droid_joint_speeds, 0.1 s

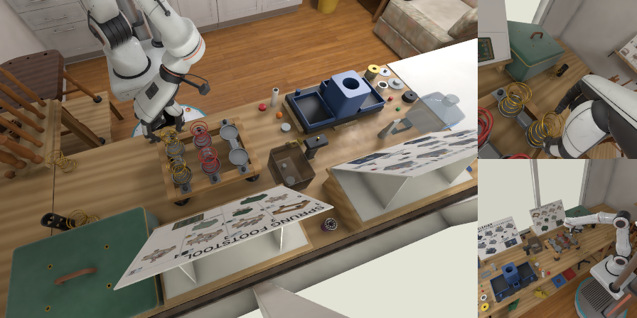R joints -26 13 107 -65 89 93, 552 85 208, -1 -4 -100, 23 -97 3, 36, tips 21 26 177, 21 103 178, 9 64 89, -14 60 80, -31 59 73. Torso joints 515. Base. Camera 1019 174 798, -44 14 -89, 35 94 -2

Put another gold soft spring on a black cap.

[0.00, 0.01, 0.02, 0.01, -0.03, 0.03, 0.85, 0.000, 0.000, 0.000, 0.000, 0.000, 0.000, 0.000, 0.000, 0.000, 0.000, 0.000, 0.000, 0.000, 0.000, 0.000, -0.001, 0.000, 0.000, 0.00]
